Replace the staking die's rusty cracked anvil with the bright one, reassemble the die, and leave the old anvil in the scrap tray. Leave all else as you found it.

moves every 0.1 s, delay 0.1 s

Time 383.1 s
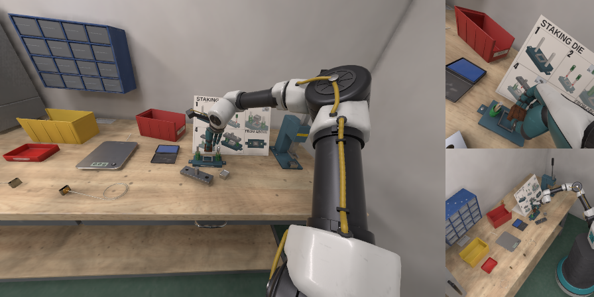C532 R495585395486599501498499600027t515529624i521570626m504570626r487564621l473565609e560512319 E452527

R504485495505511511500
R504492495506513512500
R503493495506513513500
R503492494506513513500
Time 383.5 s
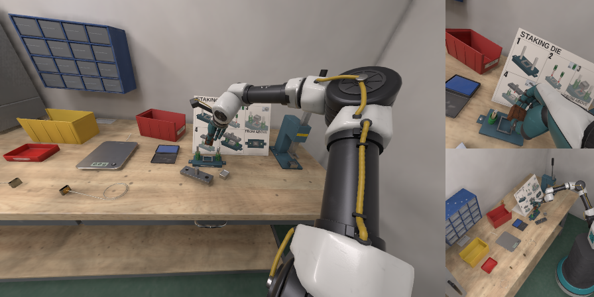C532 R495579394472595511514492599027t515529624i521570626m504570626r487564621l473565609e567514317 E452527

R503493494507513513500
R503493494507514513500
R503493494506514513500
R503493494506514513500
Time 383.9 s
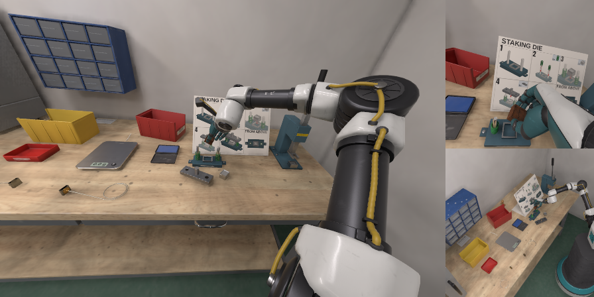C532 R496577393459587527534488593027t515529624i521570626m504570626r487564621l473565609e572516315 E452527

R503493494506513513500
R503494494506513512500
R503494494506512512500
R502495495505510510500
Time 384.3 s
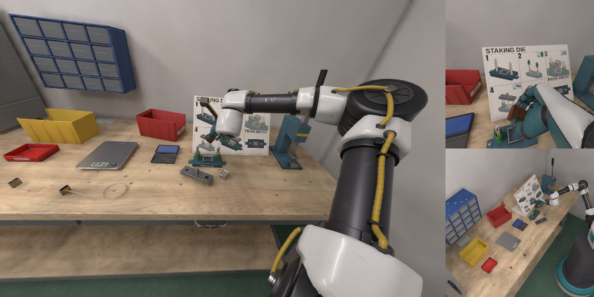C532 R497575392451576542553488584027t515529624i521570626m504570626r487564621l473565609e573516315 E452527

R501495496504507507500
R500496497502504503500
hold
hold
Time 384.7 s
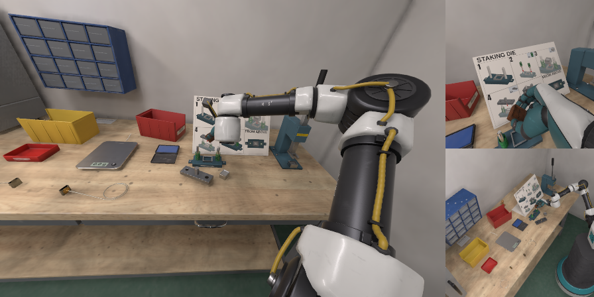C532 R498574391449570550561489579027t515529624i521570626m504570626r487564621l473565609e572514314 E452527

R500498499
hold
B501501501
B504502502
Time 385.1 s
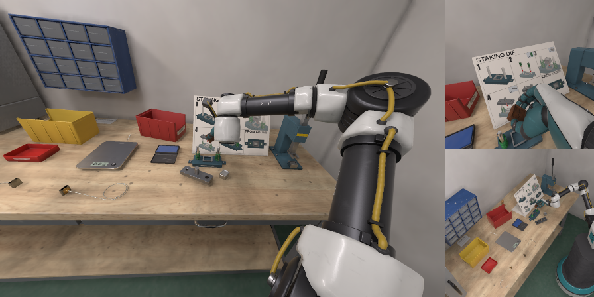C532 R498574392449570550561489579027t515529624i521570626m504570626r487564621l473565609e572514314 E452527

B509504504
R498498499500500500500 B514507506
B519510509
B523513511
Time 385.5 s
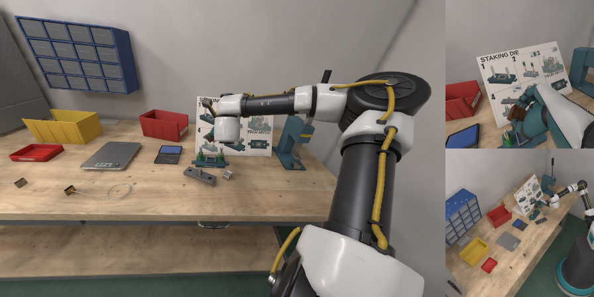C532 R497574391448570550561489579027t515529624i521570626m504570626r487564621l473565609e569514315 E452527

B527515513
B532517515
B535519517
B538521519
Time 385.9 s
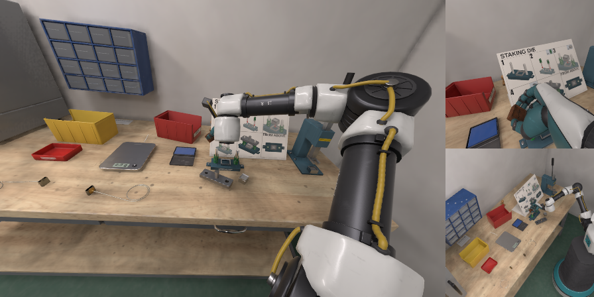C532 R497574391448570550561489579027t515529624i521570626m504570626r487564621l473565609e568514316 E452527

B541522520
B544524521
B546525522
B549527523
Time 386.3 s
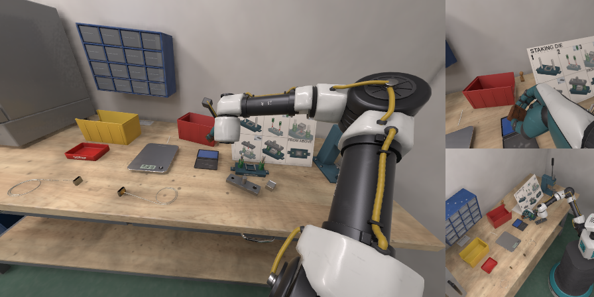C532 R497574391448570550561489579027t515529624i521570626m504570626r487564621l473565609e567514316 E452527

B550527524
B551528525
B552528525
B552528525
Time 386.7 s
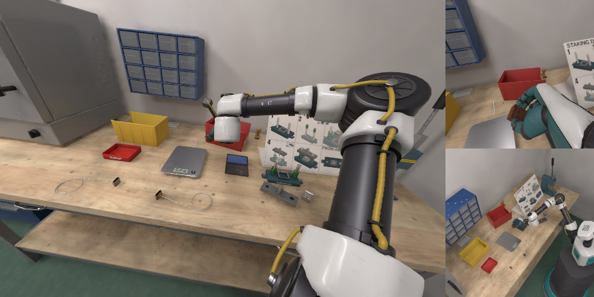C532 R498574391448570549561489579027t515529624i521570626m504570626r487564621l473565609e568514316 E452527

B552529525
B551528524
B551527524
B549527524
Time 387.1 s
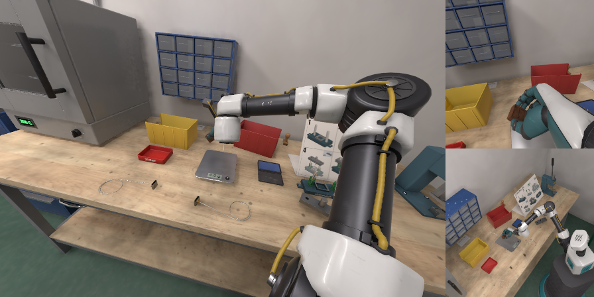C532 R498574391448570550561489579027t515529624i521570626m504570626r487564621l473565609e568514316 E452527

B546526523
B545524521
B543523520
B539521519
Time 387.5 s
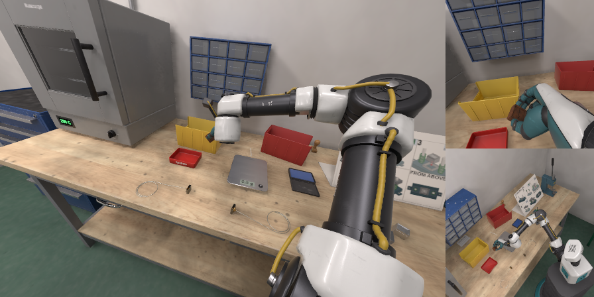C532 R498573391448570550561489579027t515529624i521570626m504570626r487564621l473565609e570514315 E452527

B536520518
B532517515
B529515513
B524513512
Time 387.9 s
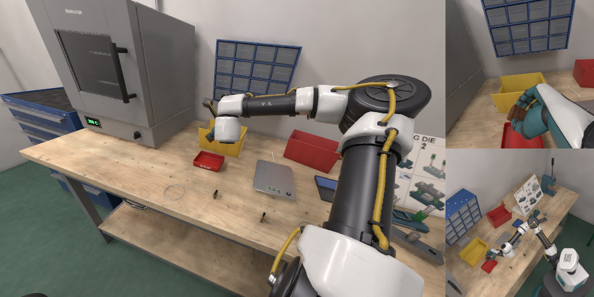C532 R498574391449570550561489579027t515529624i521570626m504570626r487564621l473565609e572515315 E452527

B520511510
B515508507
B510505505
B505503503
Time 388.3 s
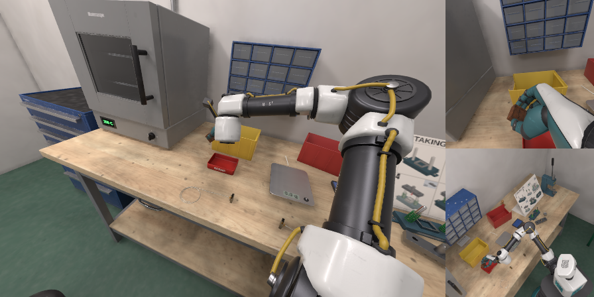C532 R498574391449570550561489579027t515529624i521570626m504570626r487564621l473565609e573515314 E452527

hold
Rt502525491l499499500
hold
hold
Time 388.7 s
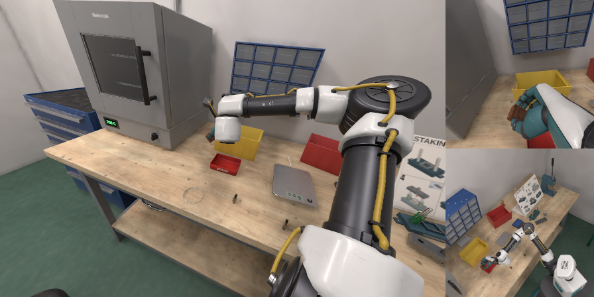C532 R498574391448570550561489579027t515529624i521570626m504570626r487564621l473565609e572515314 E452527

hold
hold
hold
Rm500490496l500501500
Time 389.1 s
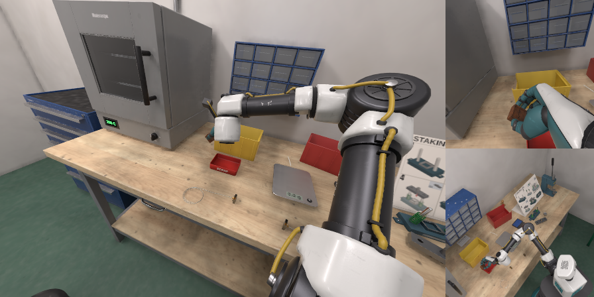C532 R498574392448570550561489579027t515529624i521570626m504570626r487564621l472564609e572514314 E452527

hold
hold
R502500499498503499500
R504503499495505497500
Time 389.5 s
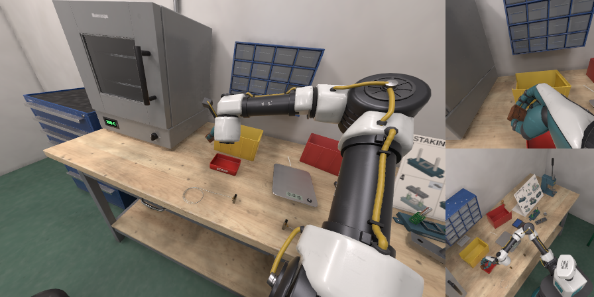C532 R498574391449570549561489579026t515529624i521570626m504570625r487564621l472565609e571513314 E452527

R507506499492508496500
R509508498490511495500
R510509499489512494500
R510509499488512494500
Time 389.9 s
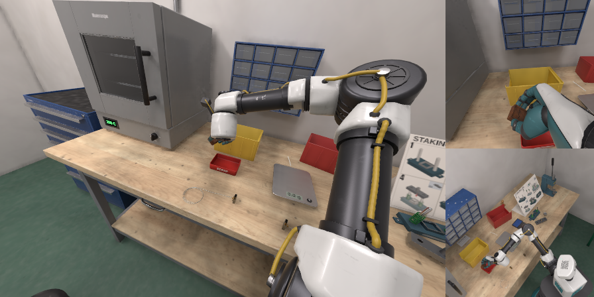C532 R501578392459578547570494571026t515529624i521570626m504570625r487564621l472565609e563508314 E452527

R511509499488513494500
R512509500488513494500
R511509500488512494500
R511510500488513494500
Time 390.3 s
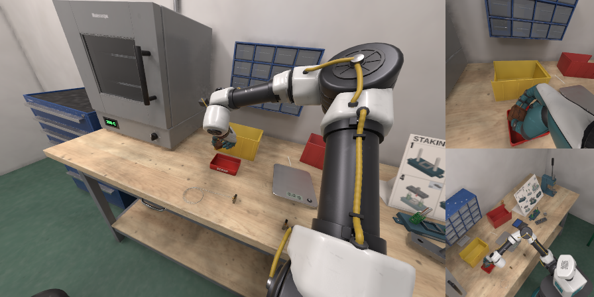C532 R507583392473589538581499558026t515529624i521570626m504570625r487564621l472565609e555506317 E452527

R511510500489513494500
R511510500489512494500
R511510500488512495500
R511510500488512495500
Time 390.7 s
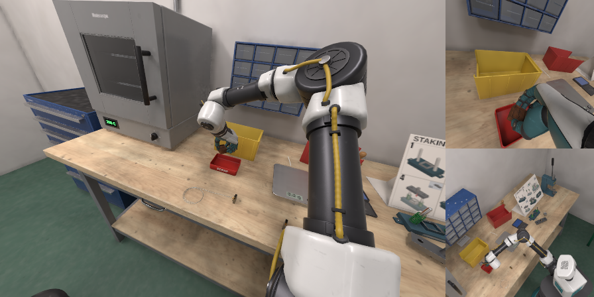C532 R512588392486596526590501543026t515529624i521570626m504570625r487564621l472565609e547507320 E452527

R509508499490511495500
R507505499492509496500
R506503499495506497500
R504501499497503498500
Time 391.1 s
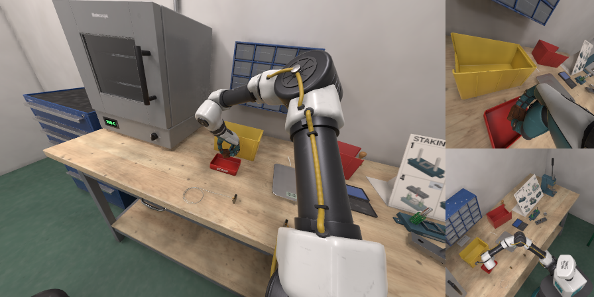C532 R515592391495599514596501529026t515529624i521570626m504570625r487564621l472565609e541510324 E452527

hold
R501498499
hold
hold
hold
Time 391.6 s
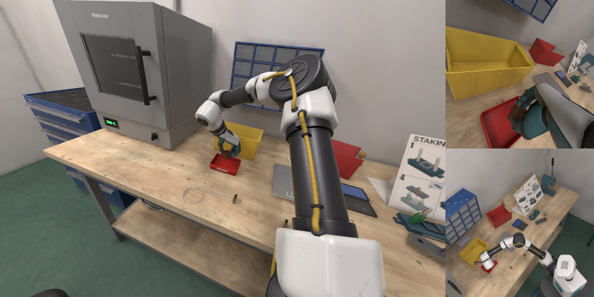C532 R516593392497599512596500527026t515529624i521570626m504570625r487564621l472565609e541511324 E452527

R500505497500501500500
R500514496
R500522497
R501523498
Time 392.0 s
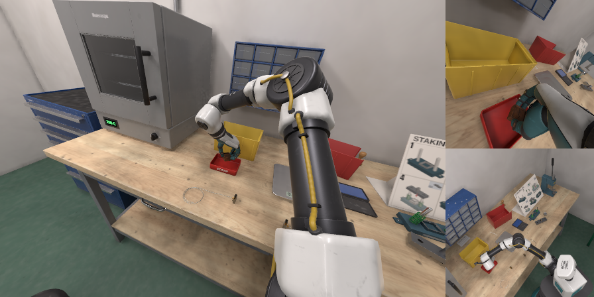C532 R516599391497599512596500526026t515529624i521570626m504570625r487564621l472565609e539513326 E452527

R501519498
R500512498
R500507498
R500505498
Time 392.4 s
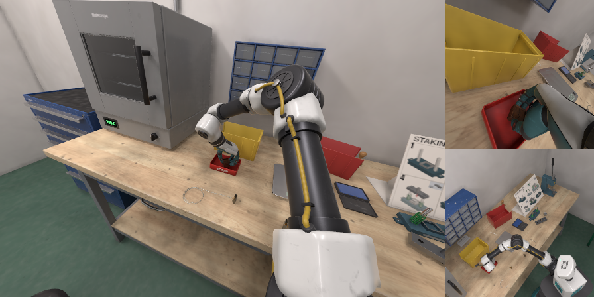C532 R516606391497599512596500527026t515529624i521570626m504570625r487564621l472565609e538516327 E452527

hold
hold
hold
R500498498t501519494i500488497m500493498
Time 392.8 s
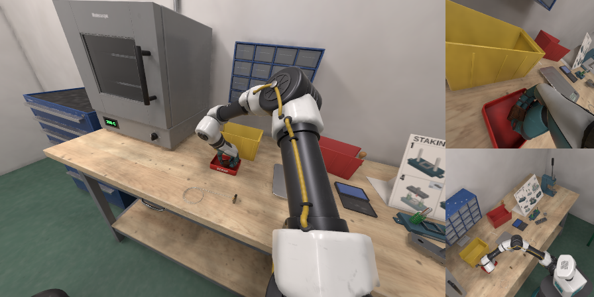C532 R517607391497599512596500527026t515529624i521570626m504570625r487564621l472565609e538516328 E452527

Rt500507498i500496499m500498499
Rt500499500i500501500m500501500r500501500l500501500
Rt500497500i500503500m500503500r500504500l500504500
Rt500496500i500505500m500505500r500506500l500506500
